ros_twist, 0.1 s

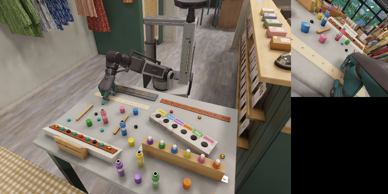R 604 -153 0, 0 1 -100, 99 -10 0, 19, tips 17 21 105, 17 74 105, 6 36 86, -8 32 78, -18 32 70. Base. Camera 1221 309 581, -73 -29 -62, -34 94 -5

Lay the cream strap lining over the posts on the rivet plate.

twist: {linear: {x: 0.002, y: -0.002, z: -0.009}, angular: {x: 0.00, y: 0.00, z: 0.00}}
gripper: {position: 0.018}
thumb: {thumb_x: -0.009, thumb_y: 0.002, thumb_z: -0.001}
index: {index_x: 0.000, index_y: 0.000, index_z: 0.000}
middle: {middle_x: 0.000, middle_y: 0.000, middle_z: 0.000}
ring: {ring_x: 0.000, ring_y: 0.000, ring_z: 0.000}
little: {little_x: 0.000, little_y: 0.000, little_z: 0.000}
cmd_vel: {linear: {x: 0.000, y: 0.000}, angular: {z: 0.00}}
